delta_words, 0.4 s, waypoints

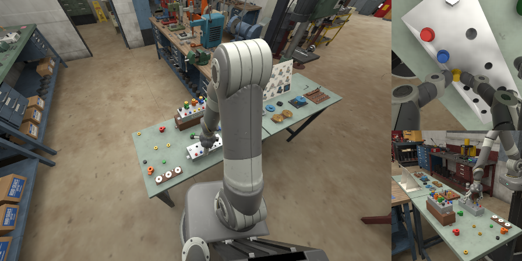R 71 786 427, 0 100 4, 13 -4 99, 9, tips 0 -18 176, 30 94 176, 0 15 178, -30 95 176. Base. Camera 866, 0 81 59, 100 0 0

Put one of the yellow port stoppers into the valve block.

R right 0 open 10t500495500i500500500m500505500r500500500 B500500500
